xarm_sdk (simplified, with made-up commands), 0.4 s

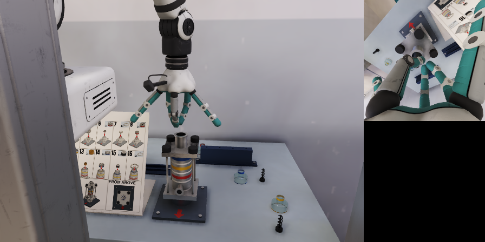R 392 -190 262, 2 2 -100, 100 -1 2, 8, tips 0 -10 146, 113 -36 129, 7 10 148, -7 12 148, -113 -37 129. Base. Camera -326 -287 520, 94 11 -34, 11 -99 -1
arm.set_servo_cartesian([391.6, -189.7, 261.6, 178.9, -1.1, 89.6])
arm.set_gripper_position(43)
arm.move_thumb(0.0, -10.4, 146.5)
arm.move_index(112.6, -36.5, 129.4)
arm.move_middle(7.3, 9.6, 147.8)
arm.move_ring(-6.9, 11.5, 147.7)
arm.move_little(-112.8, -36.9, 129.1)
base.move(0.0, 0.0, 0.0)

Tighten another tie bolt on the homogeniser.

arm.set_servo_cartesian([342.8, -238.5, 244.5, 176.6, -2.9, 92.9])
arm.set_gripper_position(29)
arm.move_thumb(0.0, -10.8, 146.8)
arm.move_index(113.2, -36.8, 128.7)
arm.move_middle(6.0, 8.1, 146.9)
arm.move_ring(-6.0, 9.2, 146.4)
arm.move_little(-112.6, -37.1, 129.1)
